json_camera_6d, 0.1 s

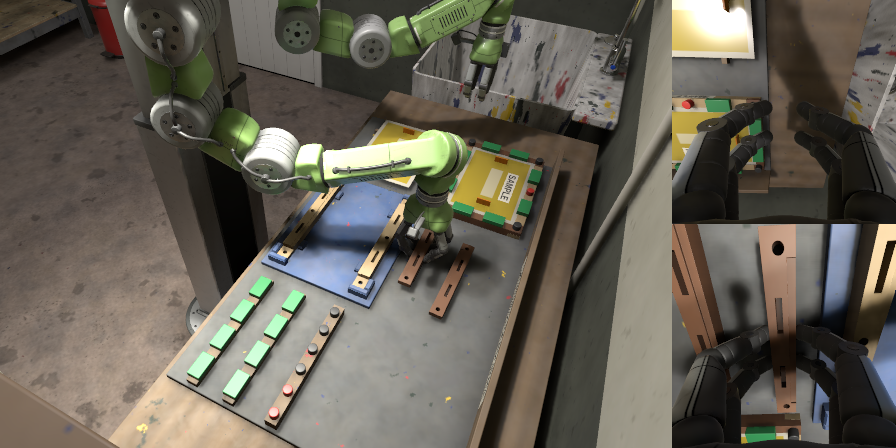R 181 52 1026, 0 69 72, -88 -34 33, 20, tips 19 -19 146, 18 17 146, -18 18 146, -18 -18 146. L 363 -343 1244, 0 69 72, 45 -64 62, 24, tips 18 20 146, 18 -20 147, -18 -20 147, -18 20 147. Base. Camera 813, 0 -69 -72
{"right": {"position": [0.181, 0.052, 1.026], "rotation": [-0.472, 0.640, -0.607, -0.882, -0.340, 0.327], "gripper": 0.020, "thumb": [0.019, -0.019, 0.146], "index": [0.018, 0.017, 0.146], "middle": [-0.018, 0.018, 0.146], "ring": [-0.018, -0.018, 0.146]}, "left": {"position": [0.363, -0.343, 1.244], "rotation": [-0.891, -0.329, 0.312, 0.454, -0.645, 0.615], "gripper": 0.024, "thumb": [0.018, 0.020, 0.146], "index": [0.018, -0.020, 0.147], "middle": [-0.018, -0.020, 0.147], "ring": [-0.018, 0.020, 0.147]}, "base": [0.000, 0.000, 0.000]}

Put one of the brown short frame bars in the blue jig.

{"right": {"position": [0.180, 0.036, 1.012], "rotation": [-0.449, 0.648, -0.616, -0.894, -0.324, 0.310], "gripper": 0.005, "thumb": [0.019, 0.001, 0.137], "index": [0.018, -0.011, 0.132], "middle": [-0.018, -0.010, 0.133], "ring": [-0.018, 0.011, 0.133]}, "left": {"position": [0.363, -0.343, 1.244], "rotation": [-0.891, -0.329, 0.312, 0.454, -0.645, 0.615], "gripper": 0.024, "thumb": [0.018, 0.020, 0.147], "index": [0.018, -0.020, 0.147], "middle": [-0.018, -0.020, 0.147], "ring": [-0.018, 0.020, 0.147]}, "base": [0.000, 0.000, 0.000]}
